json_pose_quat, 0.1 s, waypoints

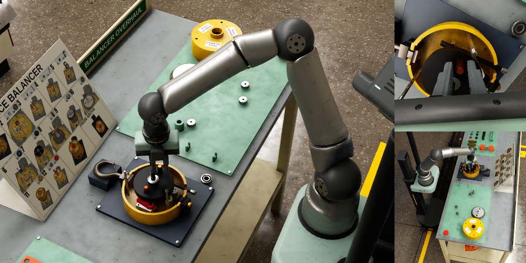R 485 128 1039, 0 0 -100, -89 -46 0, 21. Camera -28 951 2236, 29 -60 -74, -91 -42 -1
{"arm": {"position": [0.485, 0.128, 1.039], "rotation": [0.001, 0.855, -0.519, 0.001], "gripper": 0.021}}

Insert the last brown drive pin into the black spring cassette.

{"arm": {"position": [0.485, 0.128, 1.045], "rotation": [-0.001, 0.855, -0.519, 0.000]}}
